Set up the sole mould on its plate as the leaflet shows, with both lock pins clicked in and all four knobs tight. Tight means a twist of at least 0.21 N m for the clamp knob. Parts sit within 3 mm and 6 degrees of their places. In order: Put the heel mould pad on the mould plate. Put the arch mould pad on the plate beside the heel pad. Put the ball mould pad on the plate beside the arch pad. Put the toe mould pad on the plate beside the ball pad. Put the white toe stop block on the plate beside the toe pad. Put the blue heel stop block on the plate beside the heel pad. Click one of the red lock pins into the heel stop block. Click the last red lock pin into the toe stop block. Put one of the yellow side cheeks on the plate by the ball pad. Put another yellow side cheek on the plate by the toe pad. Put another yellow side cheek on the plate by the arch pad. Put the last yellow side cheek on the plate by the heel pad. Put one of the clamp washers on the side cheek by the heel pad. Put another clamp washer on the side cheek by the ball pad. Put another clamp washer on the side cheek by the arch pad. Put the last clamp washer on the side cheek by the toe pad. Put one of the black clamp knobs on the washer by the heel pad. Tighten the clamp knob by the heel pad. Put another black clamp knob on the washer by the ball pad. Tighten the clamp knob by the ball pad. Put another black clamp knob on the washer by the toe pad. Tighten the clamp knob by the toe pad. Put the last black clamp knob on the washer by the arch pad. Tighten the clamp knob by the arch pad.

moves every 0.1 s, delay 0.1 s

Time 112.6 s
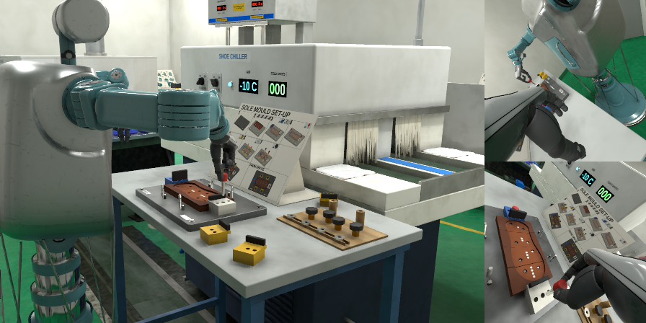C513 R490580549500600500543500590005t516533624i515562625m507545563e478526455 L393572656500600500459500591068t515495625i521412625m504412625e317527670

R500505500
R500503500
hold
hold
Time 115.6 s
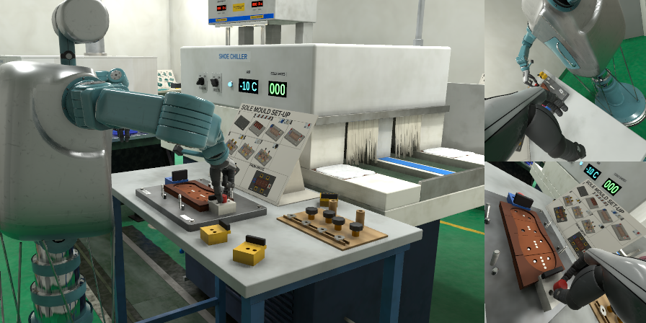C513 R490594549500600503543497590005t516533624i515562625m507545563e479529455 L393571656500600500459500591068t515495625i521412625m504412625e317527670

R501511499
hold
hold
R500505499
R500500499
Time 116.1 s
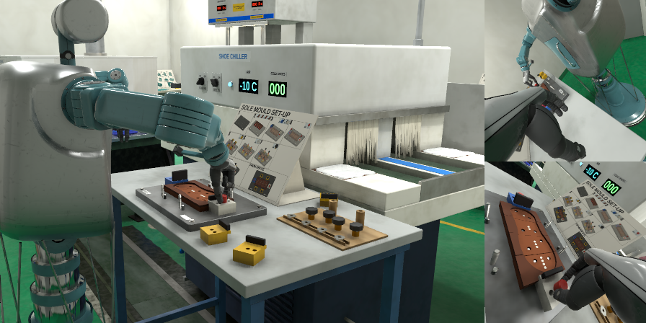C513 R490594549500600503543497590005t516533624i515562625m507545563e478529455 L393572656500600500459500591068t515495625i521412625m504412625e317527670

R500498500
R500498500
R500498500
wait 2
Rt502518494i503482494
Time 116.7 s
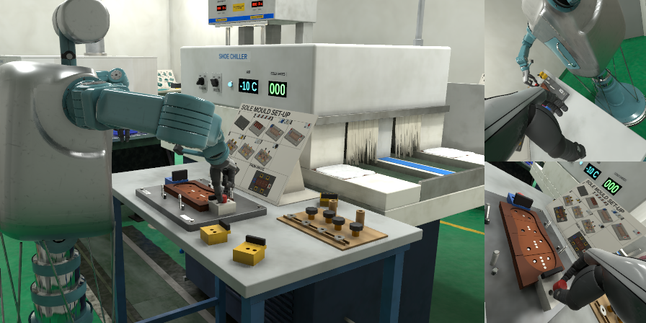C513 R490594549500600502544498590006t516532624i515562625m507545563e478529455 L393571656500600500459500591068t515495625i521412625m504412625e317527670

Rt500501500i500499500
Rt500499500i500501500
Rt500499500i500501500
Rt500499499i500501499
Rt500498499i500502499
Rt500491500i500508500m500499504
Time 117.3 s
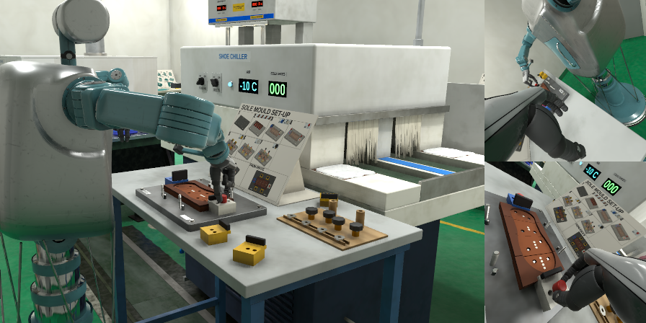C513 R490593549500600502544498590010t516530624i515565625m507545563e478529455 L393571656500600500459500591068t515495625i521412625m504412625e317527670

R500500500i500508501m500499506
Rt500494501i500505501m500500507
Rm500500506
R500498500i500499500m500500506
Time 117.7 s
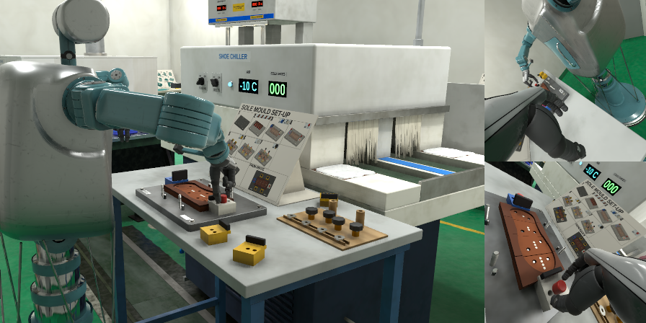C513 R490593549500600502544498590021t515522624i515572625m507544570e478529455 L393572656500600500459500591068t515495625i521412625m504412625e317527670

R500495500
R500489500
R500483500
R500478500
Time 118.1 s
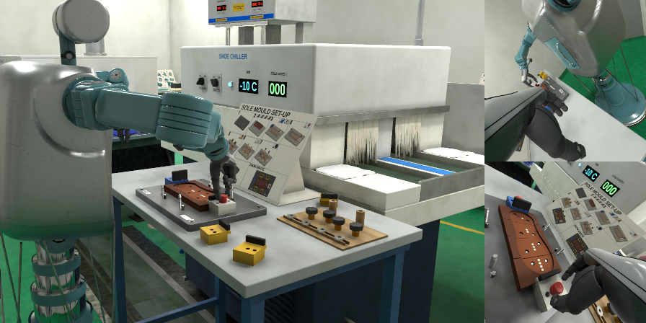C513 R490589549500600502544498590020t515522624i515572625m507544574e478528454 L393572656500600500459500591068t515495625i521412625m504412625e317527670

R500476500
R500478500
R500482500
R500488500
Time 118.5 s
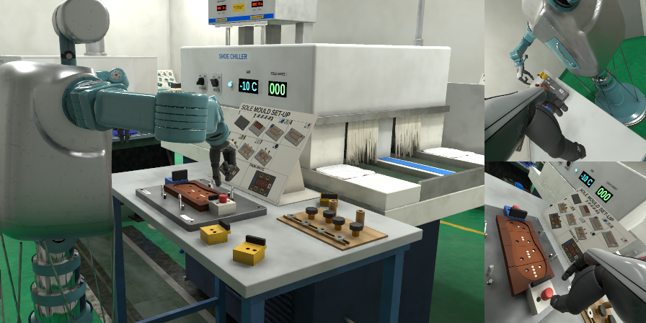C513 R490579549500600502544498590020t515522624i515572625m507544574e477526453 L393572656500600500459500591068t515495625i521412625m504412625e317527670

hold
hold
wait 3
Rt500497501i500505501m499500505
Rt499486502i500516502m499502520
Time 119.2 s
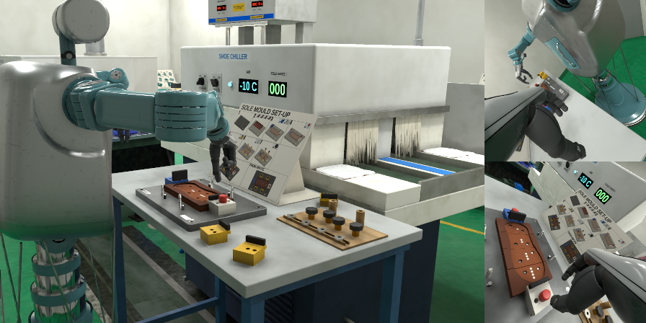C513 R490578549500600502544498590021t515522624i515572625m507544574e477526453 L393572656500600500459500591068t515495625i521412625m504412625e317527670

Rt500475500i501526500m497522542
Rt500471498i504524498m497555545
Rt500478497i506519497m499554531
Ri505511498m500541511
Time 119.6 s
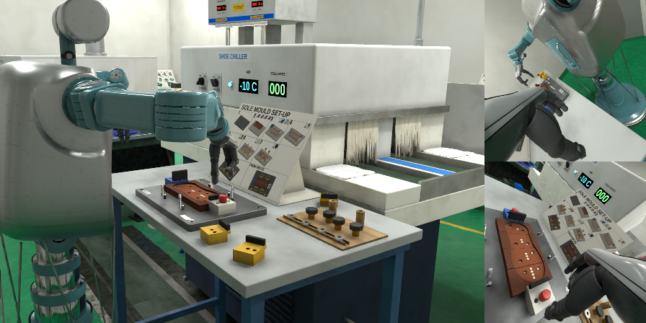C513 R490578549500600502544498590076t515496625i517598626m503576622e477526453 L393572656500600500459500591068t515495625i521412625m504412625e317527670

Rm501520500
hold
R499500498500499500500t500502501i500497501m500497500
R499502492500497500500t500507501i500492501m500489500
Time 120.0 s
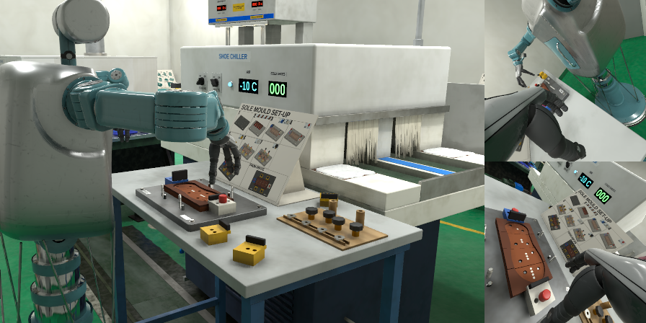C513 R490578549500600502543498590096t515488623i521606624m504606625e476526453 L393572656500600500459500591068t515495625i521412625m504412625e317527670

R498504483500493500500t500511501i500489501m500488500
R497508473499483500500t500513501i500487500m500489500
R497510465499474500500i500490500m500495500
R497510462500469499500i500495500m500495500
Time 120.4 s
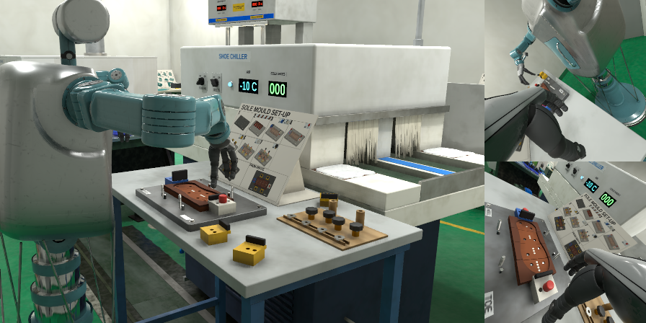C513 R489581540500600501527499596076t515501626i521592625m504592625e467529444 L393572656500600500459500591068t515495625i521412625m504412625e317527670

R496511461500467499500t500503498i500498500e475508485
R496511460499466500500t500502500i500494500m500495499e482508491
R496511461499466500500t500499500i500499500m500499500e489506494
R496512463499470500500t500504500i500497500m500499500
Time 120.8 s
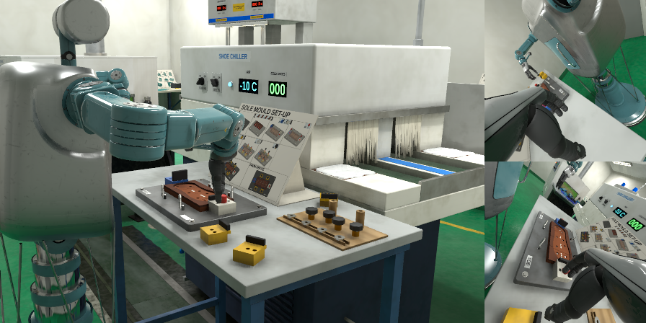C513 R488585524500600501480499598066t515505625i521586625m504587625e459532439 L393571656500600500459500591068t515495625i521412625m504412625e317527670

R496514467498477500500t500500499i500503500m500502500
R497515478498487500500i500502500m500501500
R499514489499495500500
R500508496
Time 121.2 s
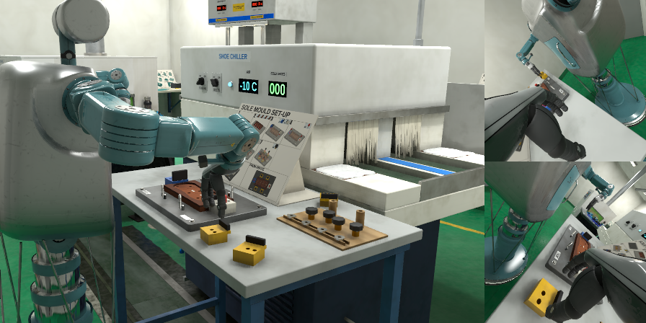C513 R486591512500600501454499589067t515505624i521588625m504588625e457532438 L393572656500600500459500591068t515495625i521412625m504412625e317527670

R500503499
hold
hold
R500505500
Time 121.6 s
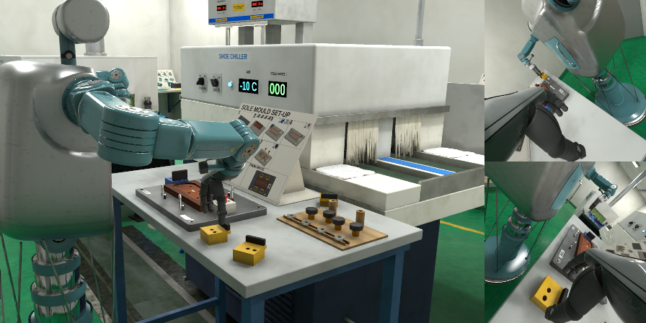C513 R487592512500600500453500589068t515505624i521588625m504588625e457532438 L393572656500600500459500591068t515495625i521412625m504412625e317527670

R500510499
R500516499
R500520500
R499520500
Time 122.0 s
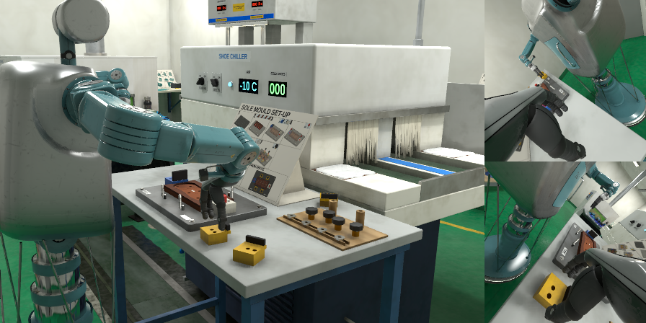C513 R487599511500600500453500588068t515505624i521588625m504588625e458532439 L393572656500600500459500591068t515495625i521412625m504412625e317527670

R500518500t500505500i500498500m500497500
R500513500t500510500i500492500m500492500
R500509500t500514500i500488500m500488500
Rt500513500i500488500m500488500
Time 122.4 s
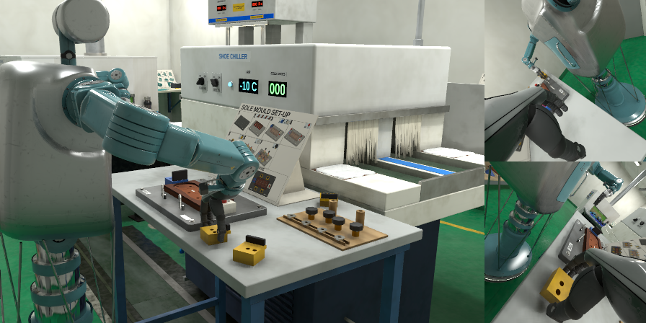C513 R486605511500600500453500588053t515513624i521581626m504582625e460532440 L393572656500600500459500591068t515495625i521412625m504412625e317527670

R500501500t500510500i500488500m500488500
Rt500501500i500499500m500500499
Rt501507499i500497499m500500499
Rt501513498i500495498m500499498
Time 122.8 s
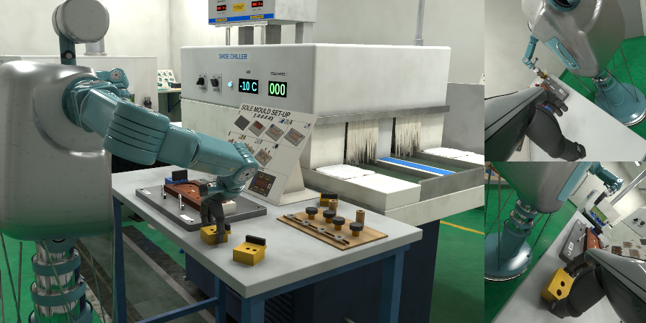C513 R486605511500600500453500589049t515514624i521578626m504579625e460532440 L393572656500600500459500591068t515495625i521412625m504412625e317527670

Ri500493499
R500498500t501514498i500491499m500495499
R500490500
R500479500
R500466501
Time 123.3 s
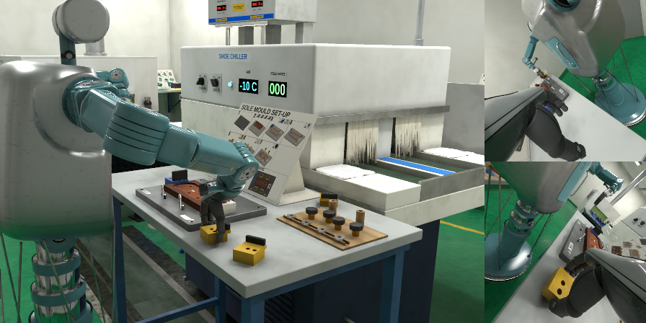C513 R487602511500600500453500589047t515516624i521578625m504579625e458532439 L393572656500600500459500591068t515495625i521412625m504412625e317527670

R501458503500503500500e492503497
R505462512500514500500e493504497
R510473522500526500500e498502499
R512484526500533501500e501499500
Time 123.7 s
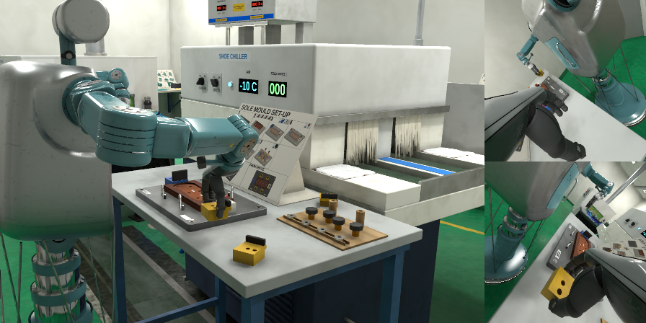C513 R488587515501600500466500594047t515516624i521578625m504579625e456532438 L393571656500600500459500591068t515495625i521412625m504412625e317527670

R513492526500536501500e503497501
R512497525500537500500e506497504
R511498525500536499500e510497505
R511499526501536499500
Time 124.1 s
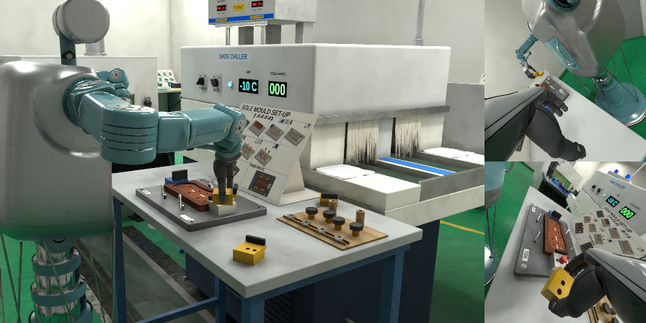C513 R493584525500600499517501598047t515516624i521578625m504579625e459531439 L393571656500600500459500591068t515495625i521412625m504412625e317527670

R512500526501537500500
R512500526501537500500
R512499526500536499500
R512499526500536499500
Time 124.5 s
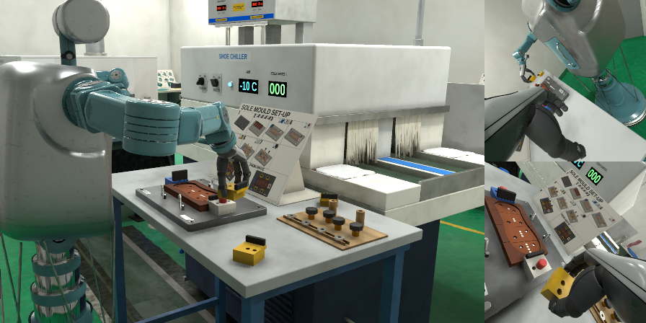C513 R498584536499600500565501576047t515516624i521578625m504579625e471528448 L393571656500600500459500591068t515495625i521412625m504412625e317527670

R511499527500537499500e546487548
R510500527500537499500e544487554
R509500527500537499500e540488561
R506500527500537500500e534492565
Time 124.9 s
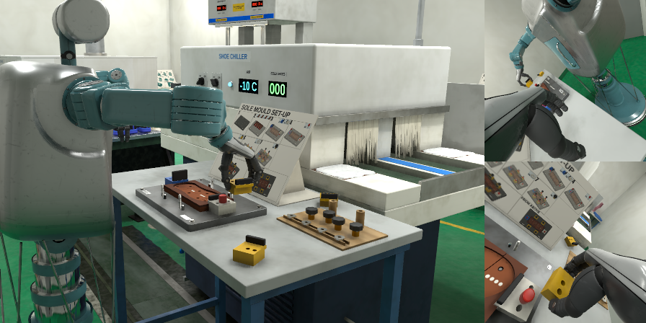C513 R502584548500600500595500532047t515516624i521578625m504579625e489523470 L393571656500600500459500591068t515495625i521412625m504412625e317526670

R504500528499537500500e527496569
R501499528499536500500e519497568
R497499528500536499500e512498566
R494500527500536499500e505493565
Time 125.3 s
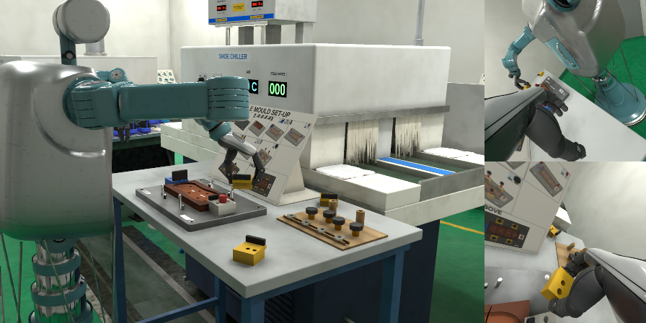C513 R503584559499600500598501480047t515516624i521578625m504579625e497522498 L393571656500600500459500591068t515495625i521412625m504412625e317527670

R491500527500536500500e499483561
R489499526500536500500e493480559
R487499526500535500500e489482554
R486501526500528500500e486483548
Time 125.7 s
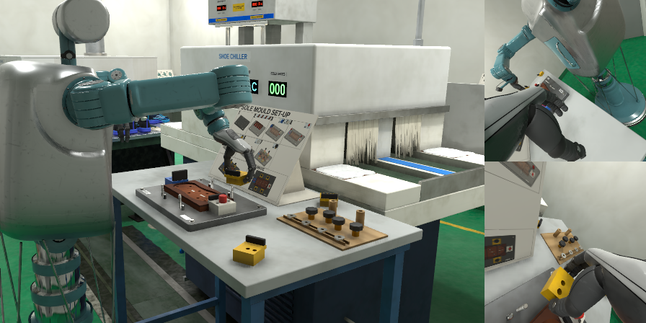C513 R499584570500600500574500433047t515516624i521578625m504579625e494515523 L393572656500600500459500591068t515495625i521412625m504412625e317527670

R487503524500518500500e485486541
R491505517500509500500e489493527
R496507508e494496513
R499507502
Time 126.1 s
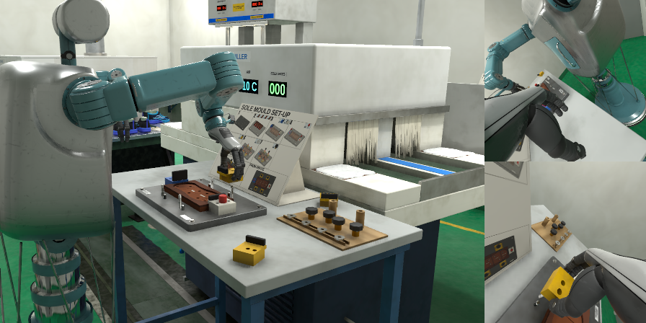C513 R494586579500600500556500417047t515516624i521578625m504579625e489511535 L393571656500600500459500591068t515495625i521412625m504412625e317527670

R500505500
hold
hold
hold
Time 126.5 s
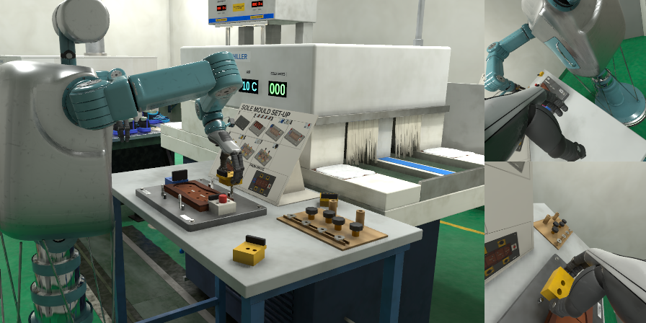C513 R494588579500600500556500417047t515516624i521578625m504579625e489512536 L393572656500600500459500591068t515495625i521412625m504412625e317527670

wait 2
R500501500
R500504500
R500505500
R500505500
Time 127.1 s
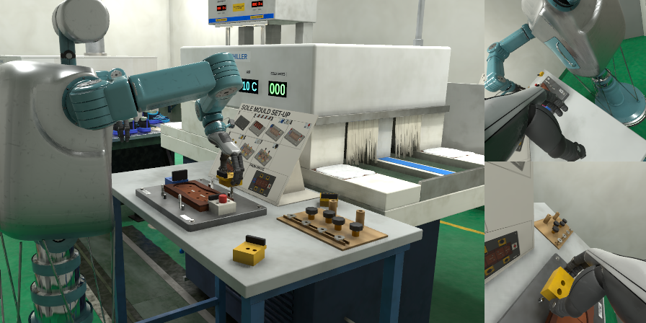C513 R494589579500600500556500417047t515516624i521578625m504579625e489513536 L393572656500600500459500591068t515495625i521412625m504412625e317527670

R500507500
R500510500
R500511500
R500512500
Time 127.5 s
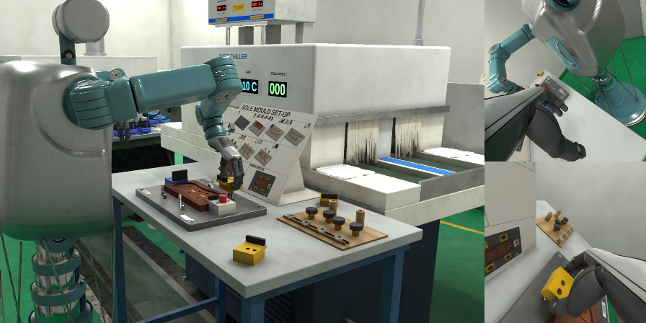C513 R494593579500600500556500417047t515516624i521578625m504579625e490515537 L393572656500600500459500591068t515495625i521412625m504412625e317527670

R500512500
R500510500
R500507500
R500506500
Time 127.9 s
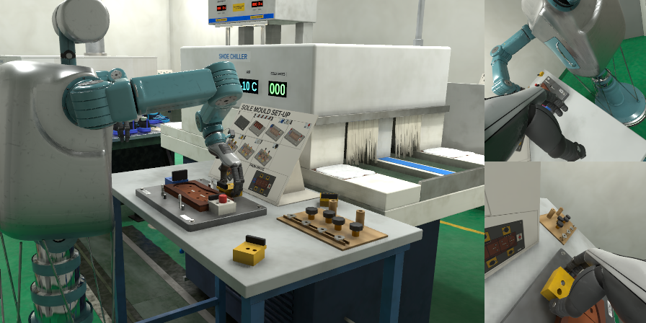C513 R494598579500600500556500417047t515516624i521578625m504579625e490518537 L393572656500600500459500591068t515495625i521412625m504412625e317527670

R500506500
R500506500
R500504500
hold
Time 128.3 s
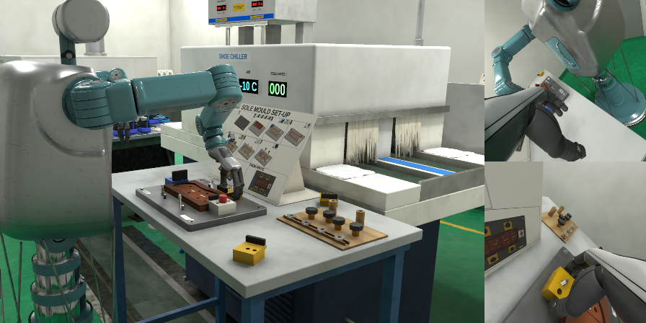C513 R494600579500600500556500417047t515516624i521578625m504579625e490519538 L393571656500600500459500591068t515495625i521412625m504412625e317527670

hold
Rt500510499i499493499m501496500
Rt500503500i500498500m500499500
Rt500499500i500501500m500501500
Rt500499500i500501500
Rt500498500i500502500m500502500
Rt500498500i500502500m500503500
Rt500494500i500506500m500506500
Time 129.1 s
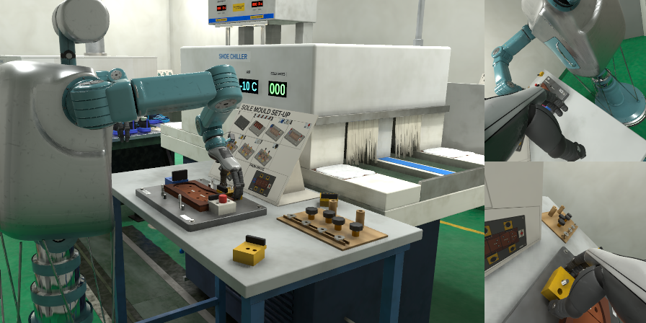C513 R494600579500600500556500417052t515513624i521580625m504581625e490520538 L393572656500600500459500591068t515495625i521412625m504412625e317527670

Rt500494500i500506500
hold
hold
R500499500
R500490500
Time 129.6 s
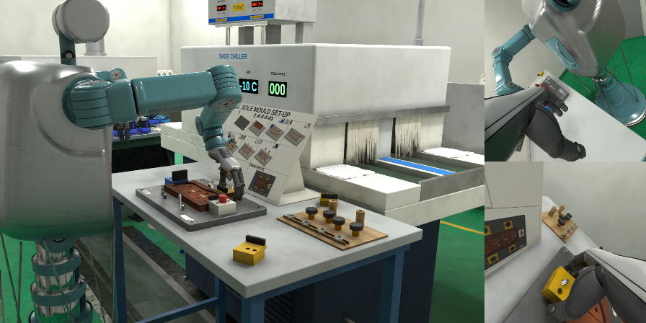C513 R494600579500600500556500417063t515508624i521586625m504586625e490519538 L393572656500600500459500591068t515495625i521412625m504412625e317527670

R501480499t500498500i500502500m500502500
R509472494502498500500e503479485
R519470487505495499500m500502500
R532478478509490498500
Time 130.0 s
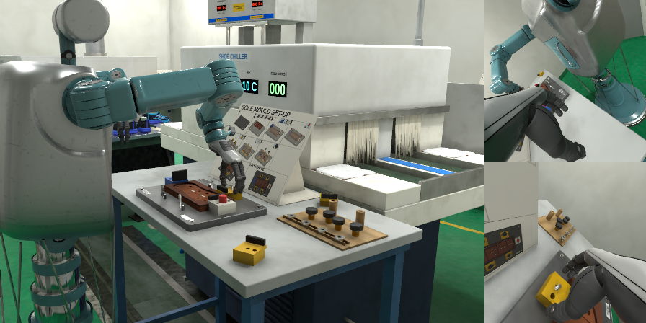C513 R496591578500600502558502419066t515506624i521588625m504587625e491512531 L393572656500600500459500591068t515495625i521412625m504412625e317527670

R541489471512486497500
R545496468513484496500
R545499470514483494500
R547500475514483493500e500514434 Le500501500
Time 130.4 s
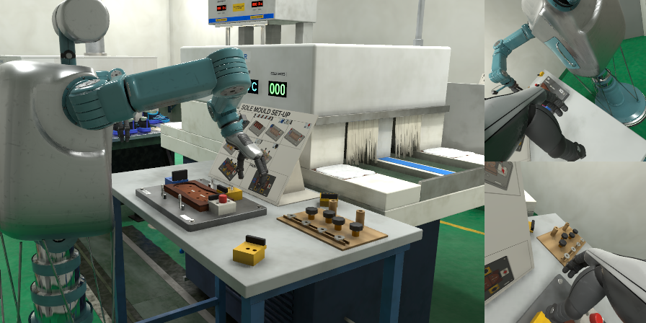C513 R514587567502598520574512434067t515506624i521588625m504588625e496510504 L393572656500600500459500591068t515495625i521412625m504412625e317527670

R550500482514484492500
R552501494514485492500
R552501505514485491500
R550501516514485489500e500512494
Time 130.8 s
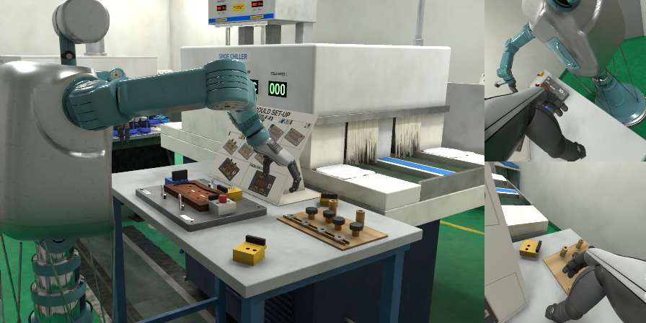C513 R535587563505591540588515456067t515506624i521588625m504588625e494517487 L393571656500600500459500591068t515495625i521412625m504412625e317527670

R548501523514486488500e503511506
R546502528514486488500
R545503529513487488500
R542503527511490490500
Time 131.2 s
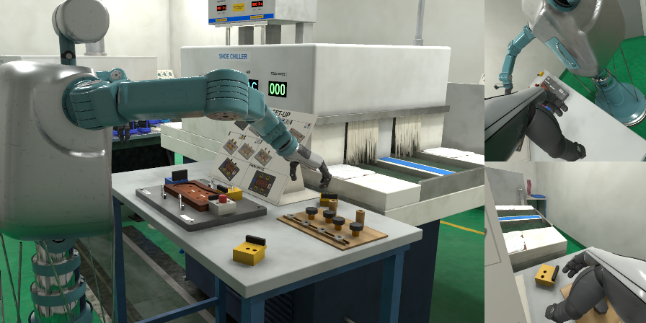C513 R555587573508581558597507478067t515506624i521588625m504588625e496523491 L393572656500600500459500591068t515495625i521412625m504412625e317527670

R535504524508494493500
R523509517
R512512510
hold
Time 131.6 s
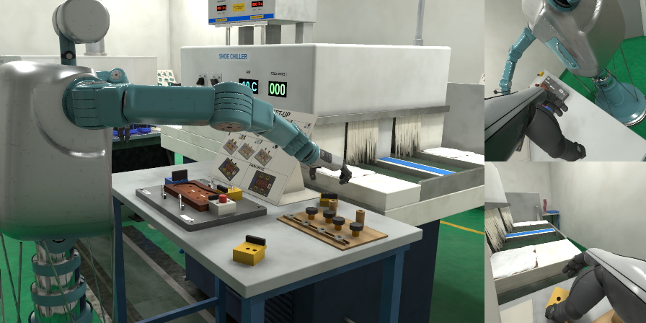C513 R568589582509575566599500487067t515506624i521588625m504588625e497529500 L393572656500600500459500591068t515495625i521412625m504412625e317527670

R501503502
R500501501e500498503
hold
hold
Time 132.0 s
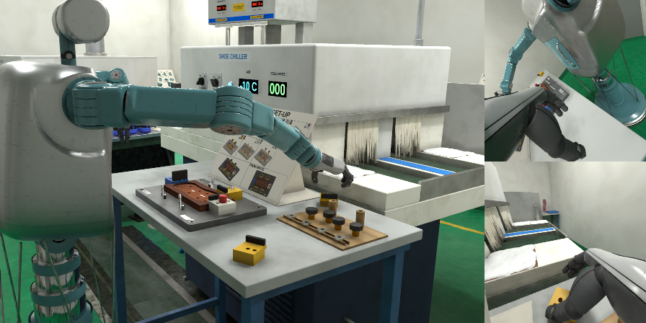C513 R568591582509574566599500486067t515506624i521588625m504588625e497529501 L393571656500600500459500591068t515495625i521412625m504412625e317527670

R500505500
R499511500
R499517500
R499519500
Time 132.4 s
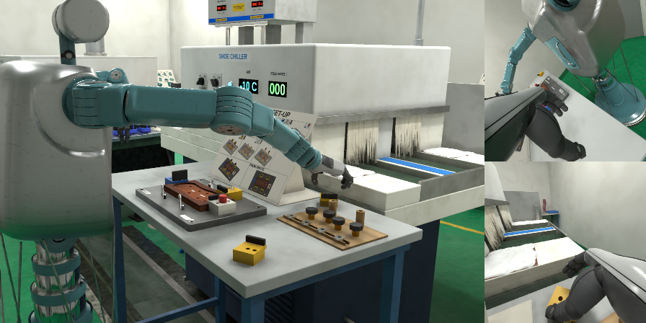C513 R568594582509574566599500486067t515506624i521588625m504588625e497532502 L393572656500600500459500591068t515495625i521412625m504412625e317527670

R499520500
R500518500t500503500i500497500m500497500
R500514500t500509500i500492500m500492500
R500508500t500513500i500488500m500488500
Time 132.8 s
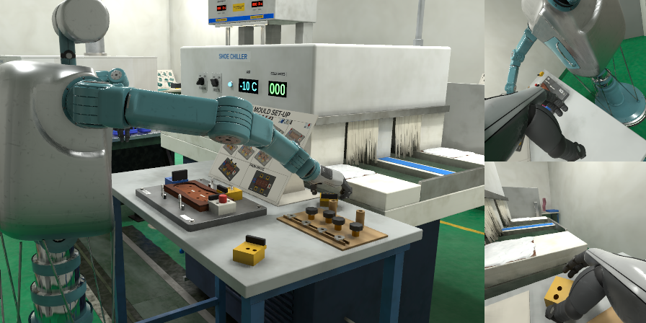C513 R568602582509574566599500486064t515507624i521587625m504587625e497537503 L393572656500600500459500591068t515495625i521412625m504412625e317527670

R500504500t500512500i500488500m500488500
Rt500510500
Rt500501500i500499500m500501500
Rt501507499i499497499m500500499
